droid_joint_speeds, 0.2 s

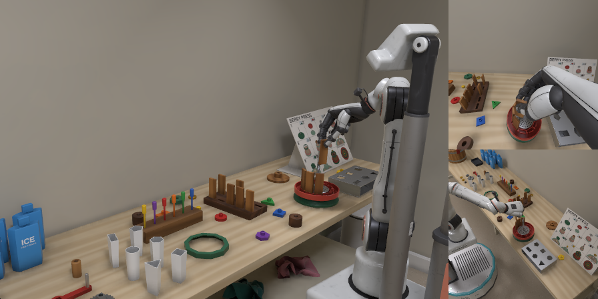R joints 55 -1 101 26 81 -68, 494 -269 265, 19 44 -88, 96 -27 7, 3, tips 21 54 177, 33 79 178, 9 79 178, -14 60 80, -31 59 73. Torso joints 320. Base. Camera -536 1112 734, 73 -62 -29, -64 -77 2

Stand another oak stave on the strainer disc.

[0.19, 0.39, -0.13, -0.08, 0.34, -0.76, 1.00, 0.000, 0.000, 0.000, 0.000, 0.000, 0.000, 0.000, 0.000, 0.000, 0.000, 0.000, 0.000, 0.000, 0.000, 0.000, -0.001, 0.000, 0.000, 0.00]
